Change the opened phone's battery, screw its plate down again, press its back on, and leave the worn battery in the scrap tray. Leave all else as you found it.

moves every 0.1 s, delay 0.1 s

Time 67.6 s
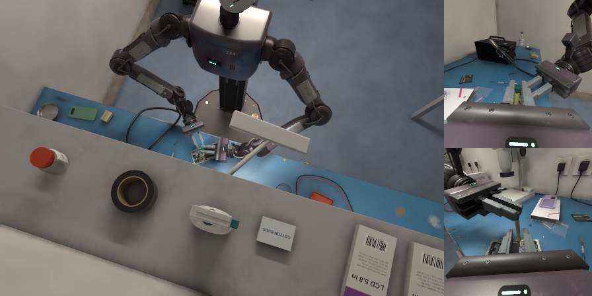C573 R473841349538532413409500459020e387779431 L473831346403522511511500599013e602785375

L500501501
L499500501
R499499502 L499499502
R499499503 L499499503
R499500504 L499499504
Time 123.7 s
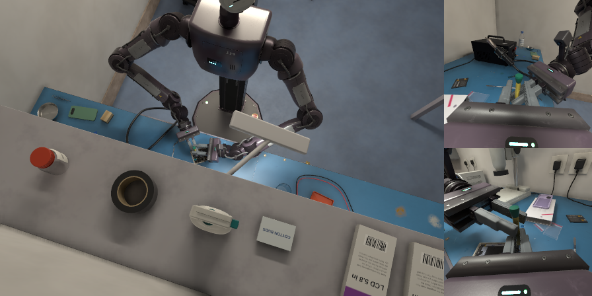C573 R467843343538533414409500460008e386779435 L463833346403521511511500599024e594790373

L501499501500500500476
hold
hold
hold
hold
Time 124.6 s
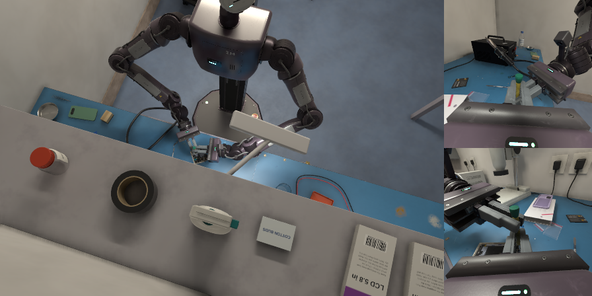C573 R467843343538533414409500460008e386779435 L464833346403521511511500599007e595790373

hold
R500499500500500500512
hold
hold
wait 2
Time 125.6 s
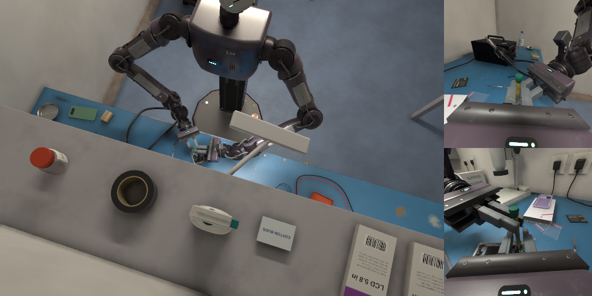C573 R467843343538533414409500460020e386779435 L464833347403521511511500599007e595790373

R494497515e496494505
R491494522
R491488524499498504500 L500499501500499500500
R492484522499496510500 L501499501501498500500
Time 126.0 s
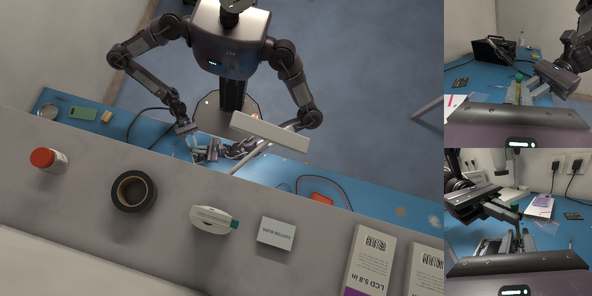C573 R463840351538533414409497459020e382774440 L464833346403521510510500599007e595790373

R496485513500493519500 L505500500503494501500
R499490505500489527496 L509500498505489502500
R501494500500485531500 L512501498507484503500
R502496497501484532496 L515501497509479504500
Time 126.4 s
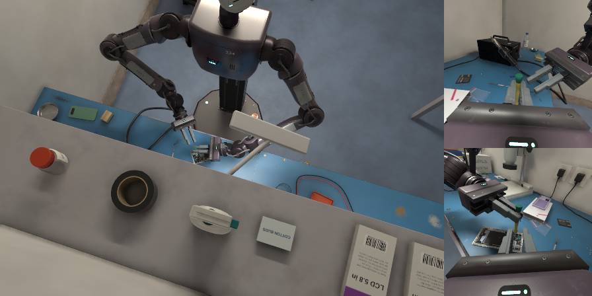C573 R462836355537547420424465445020e379766443 L467834346402519496495493600007e599792379

R502497497501482532500e497485486 L518502497510477505500
R503498497501480532496 L518501497510477505500
R502499497502479531500 L518501497510477505500
R502500497503478529496 L518502497511477505500
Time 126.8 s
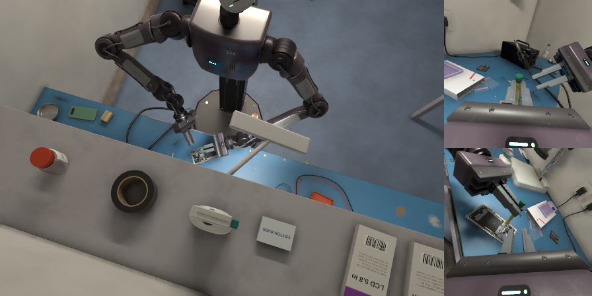C573 R463835353532565430467439428016e378761436 L475835344407515465463476590007e605795393

R501502498503476528500 L519503497511477504500e502508525
R501503498504475527496 L520503497510477504500e499509524
R501505498504474526497e510486462 L520503498510477505500e496511526
R501507498505472525497e513485460 L520503498510477505500
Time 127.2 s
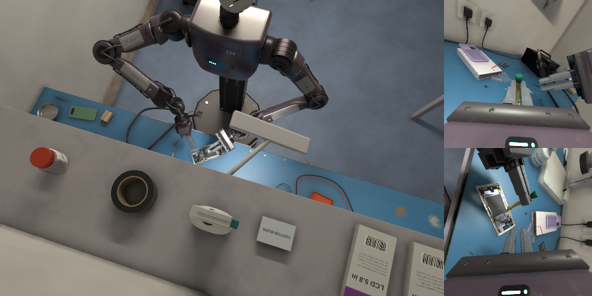C573 R464836351527578443516438423009e381755423 L482836343421517441440461570007e605799404

R501508499506471524500e516487461 L520503499511477504500
R501508499506471522497e517488464 L520503499511477504500
R502510499506470520500e519489466 L521503499510477504500
R502512499507468518500e522488467 L521503500510477504500
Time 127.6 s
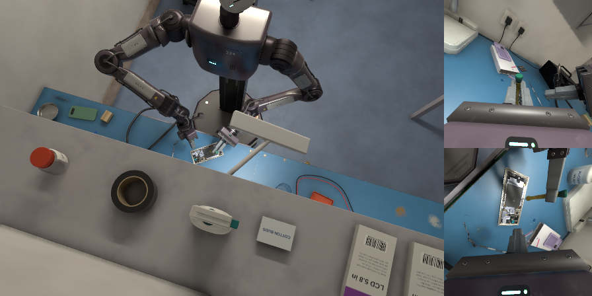C573 R464840350518591462572461442000e388750407 L492838342447525419423446534007e600804417

R501513499508468517500e524491469 L521504501510477504500
R500513499508468516500e525492471 L521505501510477504500
R501515499509467514500 L521505501510477504500
R501516498510466512500 L521505502511477504500
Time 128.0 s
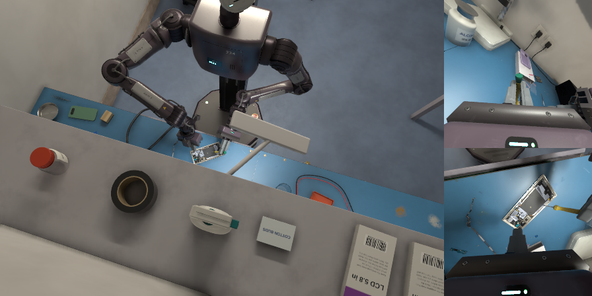C573 R464846349510597478596484477000e399746394 L500840342472534410421439501007e588810429

R502517499510467510500 L521504502510478504500
R501517499509469508500 L519505503509479504500
R501517499508476506500 L514506503507484503500e467505521
R501516499505484504500 L509506502505489501500e475502518
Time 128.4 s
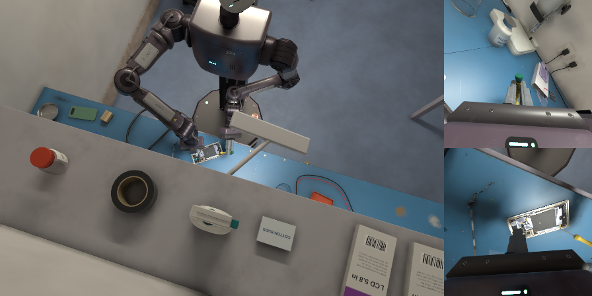C573 R465854348502600496597499523000e412746385 L509842343499547412430437467007e574813438

R500515501503491502500 L505506502503494501500e486500509
R500513501 L502507501
R501510501 L501506501
R500506501 L500503500
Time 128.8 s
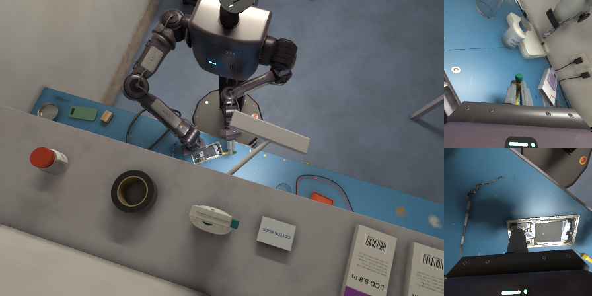C573 R465861348500600500594500534000e415749383 L511846343505550414433437460007e571812441

R500503501
L500500501
hold
hold
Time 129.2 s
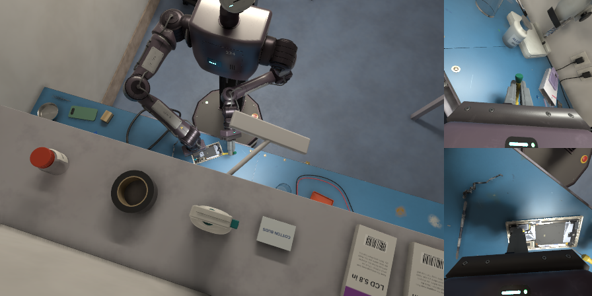C573 R465862348500600500594500534000e416750384 L511846343505550414433437460007e571812440

hold
hold
hold
hold
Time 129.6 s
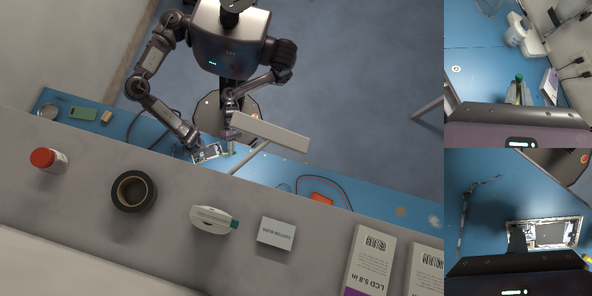C573 R465861348500600500594500534000e416750384 L511846343505550414433437460007e571812440

hold
R500500501
R500502501
R500503501
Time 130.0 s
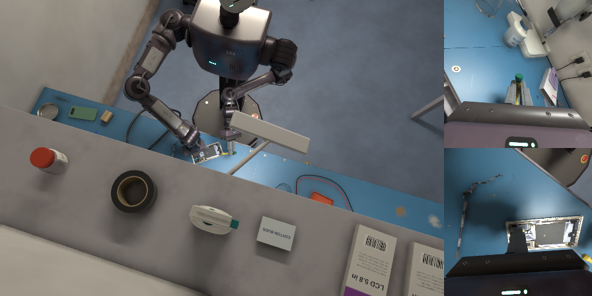C573 R465862348500600500594500534000e416750384 L511846343505550414433437460007e571812440

R501503501
R501503500
R500499501
hold
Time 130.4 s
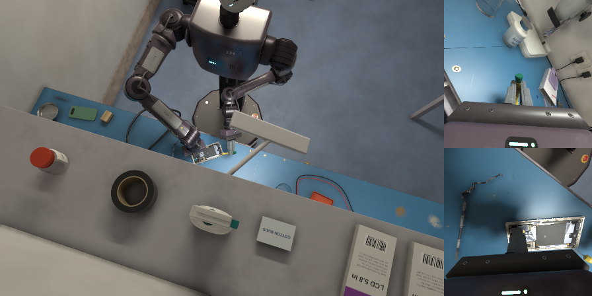C573 R465862348500600500594500534000e416750384 L511846343505550414433437460007e571812440

hold
hold
hold
hold
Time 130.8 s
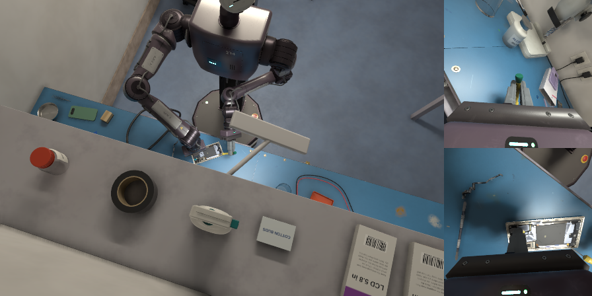C573 R465862348500600500594500534000e416750384 L511846343505550414433437460007e571812440

hold
R501500500 L499500501
L498501501
L498501501
L499501501
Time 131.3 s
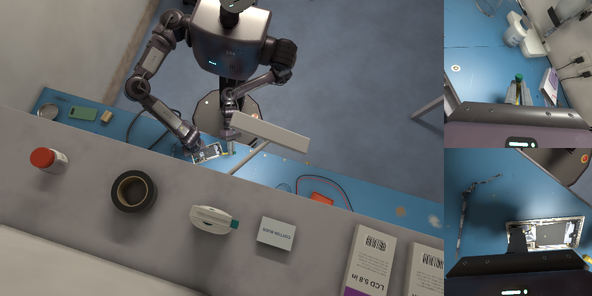C573 R465862348500600500594500534000e416750383 L510847343505550414433437460007e571813440

L499501501
L498501501
hold
L499500501
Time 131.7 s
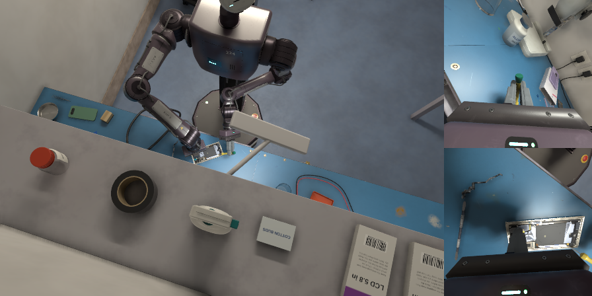C573 R465862348500600500594500534000e416750383 L510847343505550414433437460007e570813440

L499501501
hold
hold
hold
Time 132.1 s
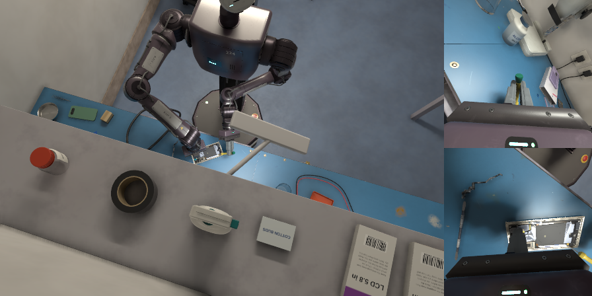C573 R465862348500600500594500534000e416750383 L509848343505550414433437460007e570813440

hold
hold
hold
hold
L503503501502500505500
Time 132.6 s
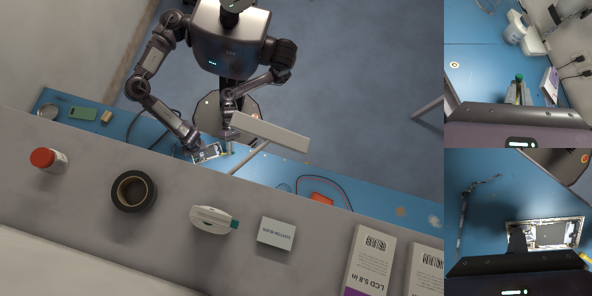C573 R465862348500600500594500534000e416750383 L509848343505550414433437460007e570813440

L505506500504499510500
L506507500504499512500
L506507500504499511500
L505507501504498511500
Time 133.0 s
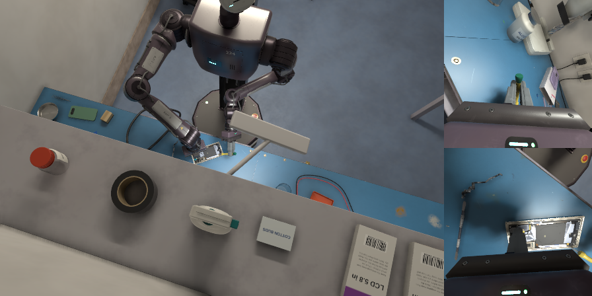C573 R465862348500600500594500534000e416750383 L511851343497555417445430455007e576811441

L505508501505498511500
L504508500504499511500
L504508500504499512500
L504509501504499512500
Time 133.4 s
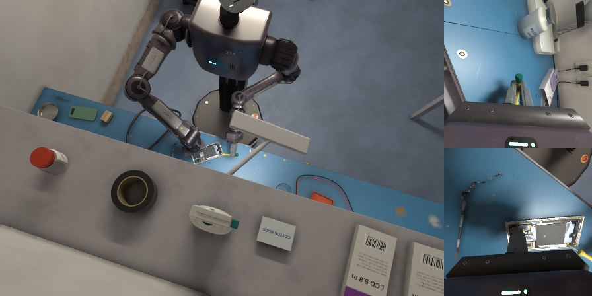C573 R465862348500600500594500534000e416750383 L513854343489559420457424450007e583808442

L503508501504499510500
L501505501503500506500
hold
hold
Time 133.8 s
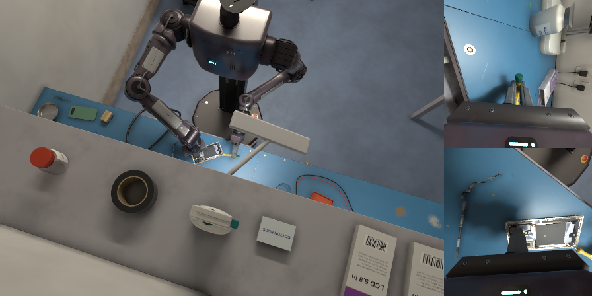C573 R465862348500600500594500534000e416750383 L514857343482561423468422446007e587807442

Le502501496
L500499500500501500500
L500498498500504501500
L499498497500506502500
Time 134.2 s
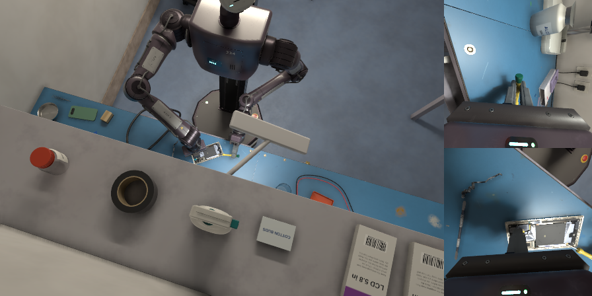C573 R465862348500600500594500534000e416750383 L514857342480561423467422447007e589806440

L498499497500508502500
L498499498500507502500
L498499499500505501500
L497499500500505500500
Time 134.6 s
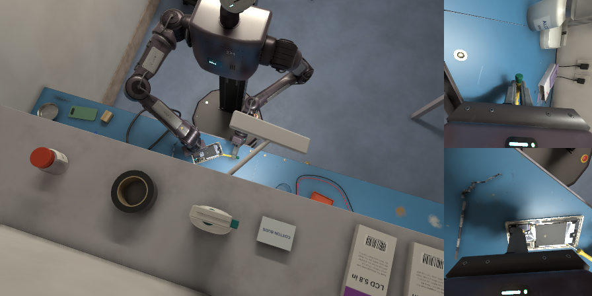C573 R465862348500600500594500534000e416750383 L513857341472561426463422450007e595804437

L497499500500505500500
L497499500500505500500
L497499501500504500500
L498499502
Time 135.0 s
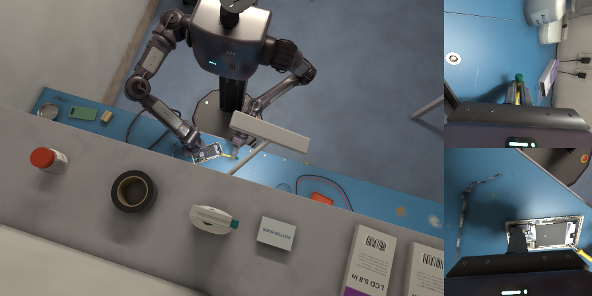C573 R465862348500600500594500534000e416750383 L512857341467561428460422452007e597803435

L498499504
L498499505
L498500505
L498500505
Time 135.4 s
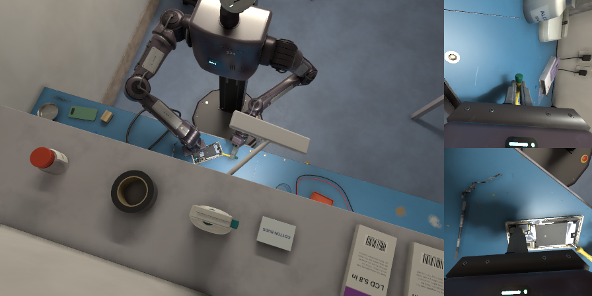C573 R465862348500600500594500534000e416750383 L512857342467561428460422453007e597803436

L498499504
L499499503
hold
hold
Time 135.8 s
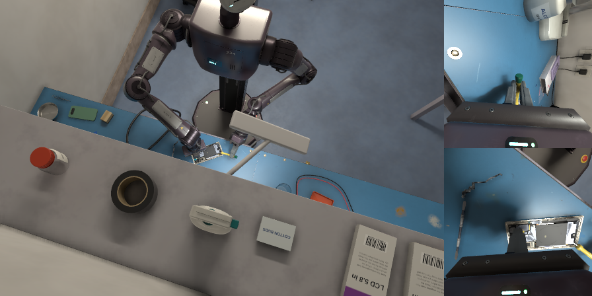C573 R465862348500600500594500534000e416750383 L511857343467561428460422453007e597803437

hold
hold
hold
hold
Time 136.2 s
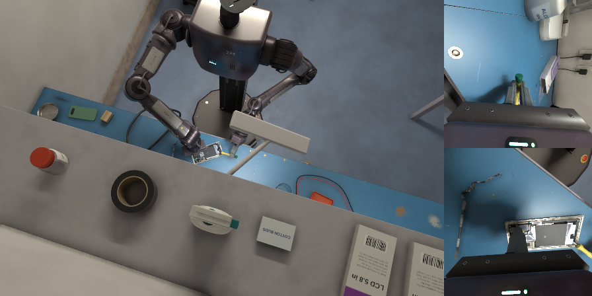C573 R465862348500600500594500534000e416750383 L511857343467561428460422453007e597803437

hold
hold
hold
hold
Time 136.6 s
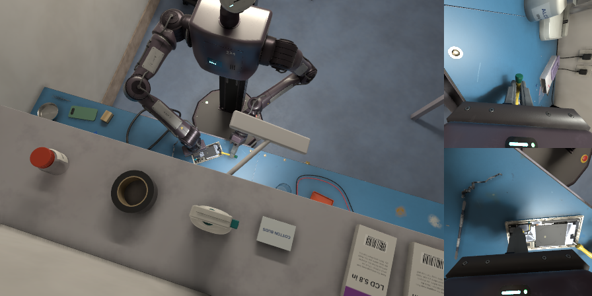C573 R465862348500600500594500534000e416750383 L511857343467561428460422453007e597803437

hold
hold
hold
hold
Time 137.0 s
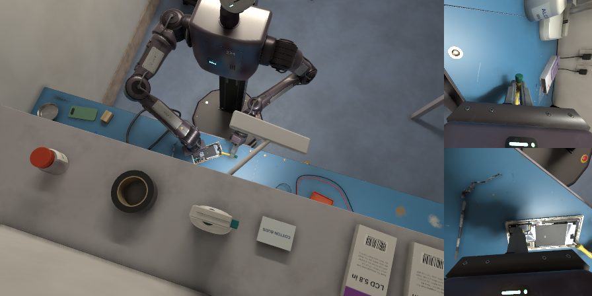C573 R465862348500600500594500534000e416750383 L511857343467561428460422453007e597803437

hold
hold
hold
hold
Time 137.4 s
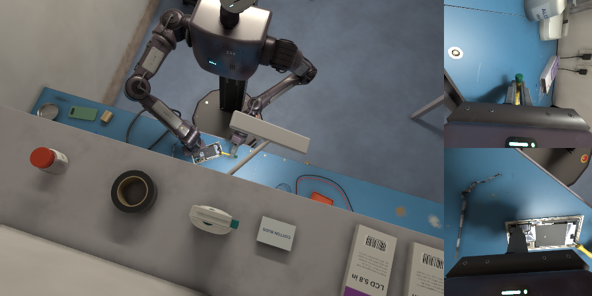C573 R465862348500600500594500534000e416750383 L511857343467561428460422453007e597803437

hold
hold
hold
hold
hold
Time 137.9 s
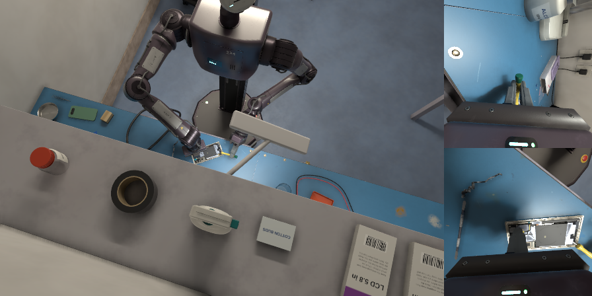C573 R465862348500600500594500534000e416750383 L511857343467561428460422453007e597803437

hold
hold
hold
hold
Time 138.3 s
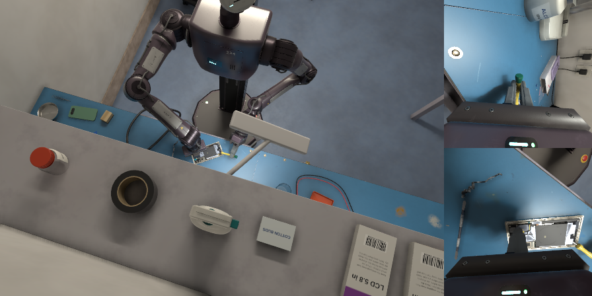C573 R465862348500600500594500534000e416750383 L511857343467561428460422453007e597803437

R499499502
R499497502
R500493501500502500500
R502490501500505500540
R505491502500513500540
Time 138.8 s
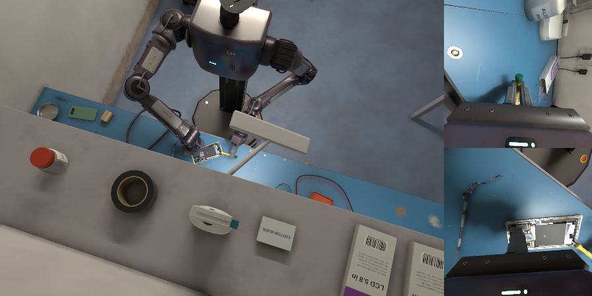C573 R465860348500600500595500532000e415749384 L511857343466561428460422453007e597803437

R509494503501521499540
R513496504502528499540
R515497504502532499540
R515498504502534499540
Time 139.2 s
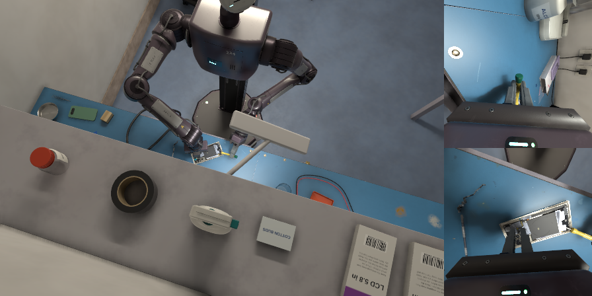C573 R470858349501600502600499497025e416753384 L511857343466561428460422453007e597803437

R515497504502535499530
R516497504502535499500
R516498504502534499500
R515498504502534499500e503509501
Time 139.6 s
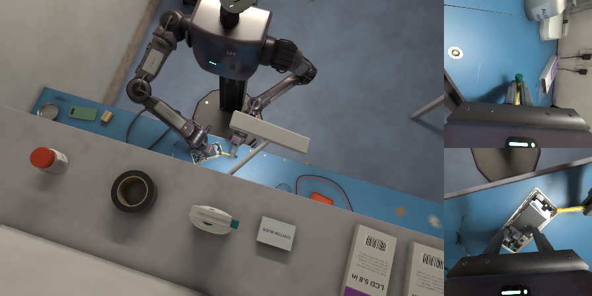C573 R478857351505600504581498442062e417758384 L511857343466561428460422453007e597803437

R515498504502534499500e503509501
R514499504502532499500e504510501
R513501504502528499500
R509503502501520499500 L499499501
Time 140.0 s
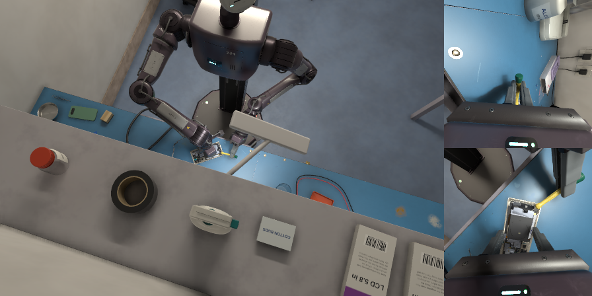C573 R483856352508600504549499413062e419763385 L511857343466561428460422453007e597803437

R505506502500512499500
R502506501500506500500
R500505501500502500500
hold
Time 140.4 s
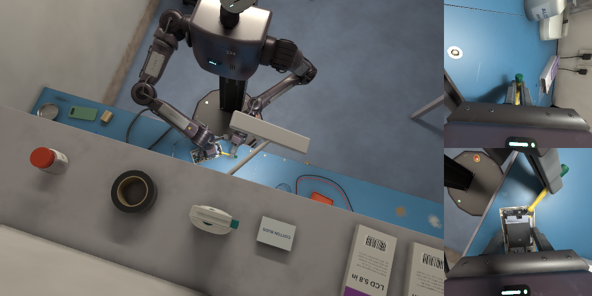C573 R485859352509600503534500406062e420765385 L511857343466561428460422453007e597803437

hold
R499500501
hold
hold
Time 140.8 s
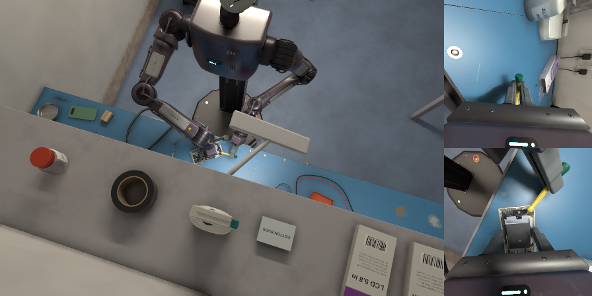C573 R485860352509600503534500406062e419765385 L511857343466561428460422453007e597803437

R500499501
hold
hold
hold
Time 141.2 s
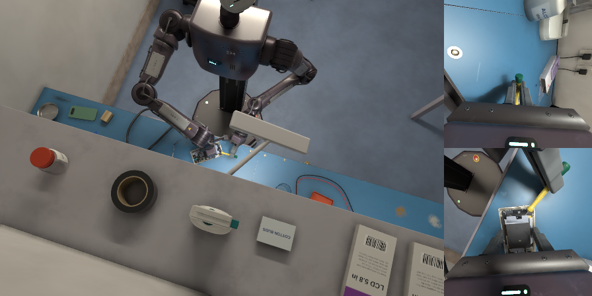C573 R485860352509600503534500406062e420765385 L511857343466561428460422453007e597803437

hold
R500500501
R500502501
R500503501
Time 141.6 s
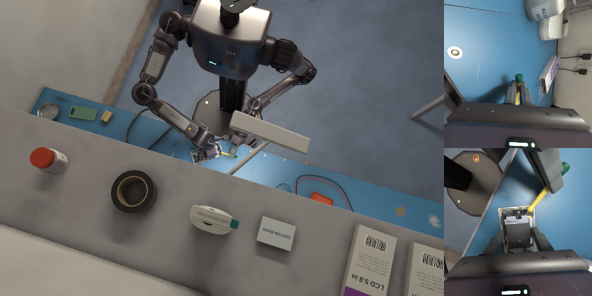C573 R485860352509600503534500406062e420765385 L511857343466561428460422453007e597803437

R500503500
R499503500
R499502501
R500501501
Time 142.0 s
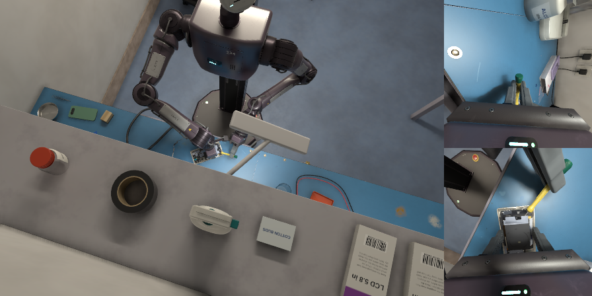C573 R485861352509600503534500406062e420766385 L511857343466561428460422453007e597803437

R500500501
hold
hold
hold
hold
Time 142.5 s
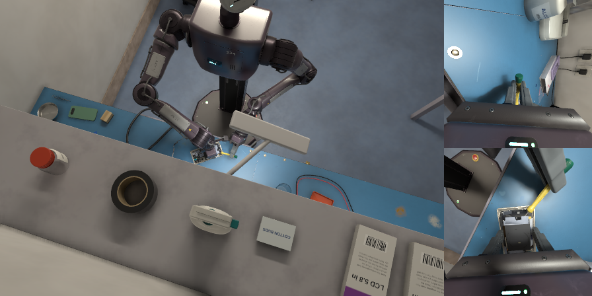C573 R485862352509600503534500406062e420766385 L511857343466561428460422453007e597803437

R499499501
hold
hold
hold
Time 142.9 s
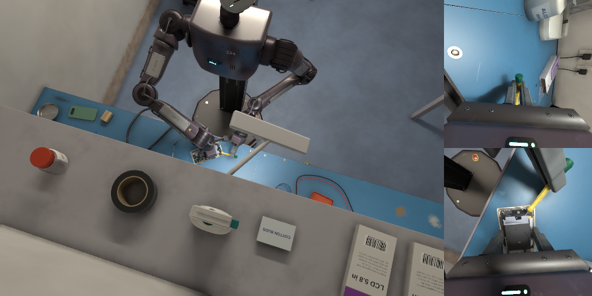C573 R485862352509600503534500406062e420766385 L511857343466561428460422453007e597803437

R499499501500500500497
hold
hold
R500500501
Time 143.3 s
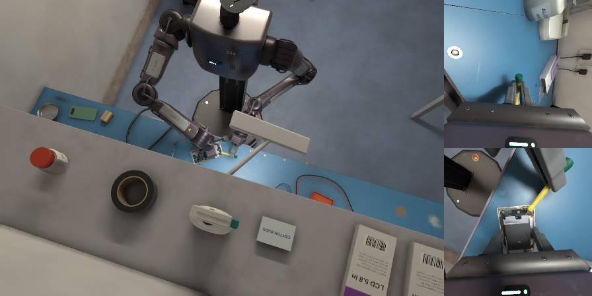C573 R485861352509600503534500406059e420766385 L511857343466561428460422453007e597803437

R500500501500500500497
hold
R500499501500500500497
hold
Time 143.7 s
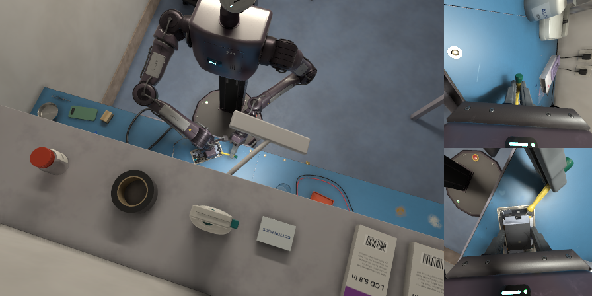C573 R485862352509600503534500406053e420766385 L511857343466561428460422453007e597803437

R500499501500500500497
hold
hold
hold
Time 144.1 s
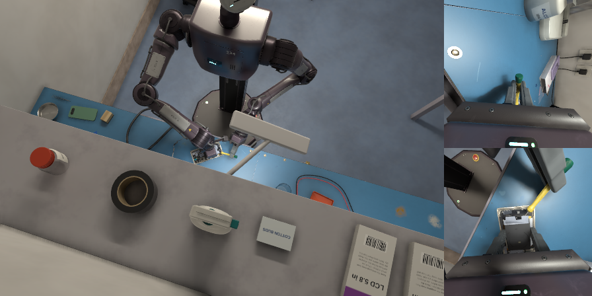C573 R485862352509600504534500406052e420766385 L511857343466561428460422453007e597803437

R499499501
R499497501
R499496501
R499496501
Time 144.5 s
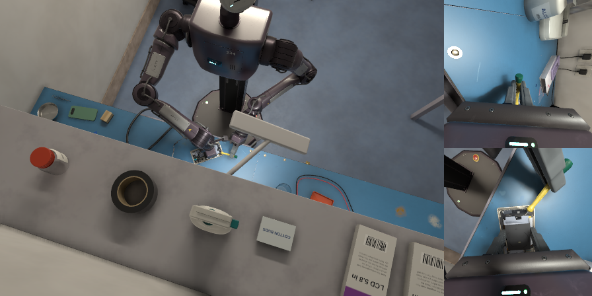C573 R485861352509600504534500406052e420766385 L511857343466561428460422453007e597803437

R500497501
R500497501
hold
hold
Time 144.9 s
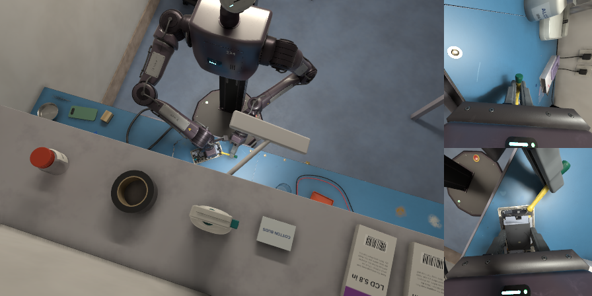C573 R485860352509600504534500406052e420765385 L511857343466561428460422453007e597803437

hold
hold
hold
hold
